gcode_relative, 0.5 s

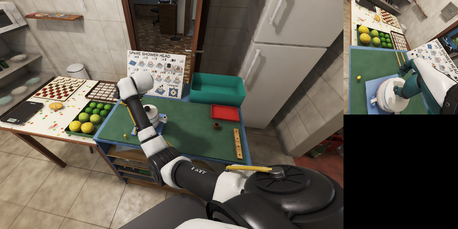R 615 -140 195, 0 -2 -100, 99 13 0, 37, tips 16 21 124, 24 73 125, 6 73 126, -10 40 66, -22 40 59. Base. Camera 62 -40 701, 59 -33 -73, -48 -87 0

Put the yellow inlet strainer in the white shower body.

G91 G1 X-17.2 Y56.5 Z-14.4 A0.4 B-0.4 C34.2 S36.9
